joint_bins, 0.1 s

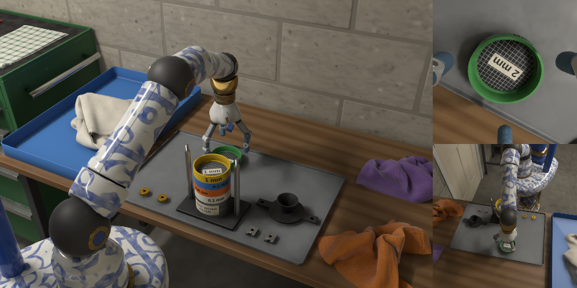R joints -14 52 18 67 -16 63 -87, 595 239 71, 0 -1 -100, -50 87 0, 109, tips 0 -63 147, 54 31 147, -55 31 147. Torso joints 499. Base. Camera -129 -690 912, 49 65 -58, 79 -61 -3

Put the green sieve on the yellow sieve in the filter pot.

128 128 128 128 128 128 128 197 128 128 128 128 128 128 128 128 128 128 128 128 128
